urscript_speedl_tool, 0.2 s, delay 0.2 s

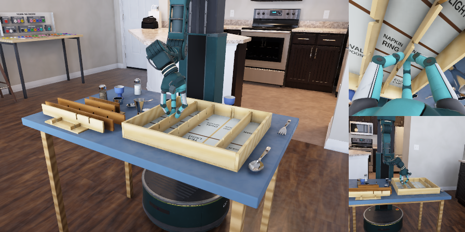R -2 366 971, 1 100 0, -85 0 53, 5, tips 0 -16 153, 7 4 152, -7 4 150. Base. Camera 415, 0 36 93, 100 -1 0

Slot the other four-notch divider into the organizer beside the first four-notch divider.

speedl(in_tool([0.000, 0.000, 0.000, 0.00, 0.00, 0.00]), a=5)
rq_move(219)
set_thumb([0.000, -0.024, 0.000])
set_index([0.049, 0.027, 0.000])
set_middle([-0.038, 0.019, 0.011])
set_base([0.000, 0.000, 0.00])
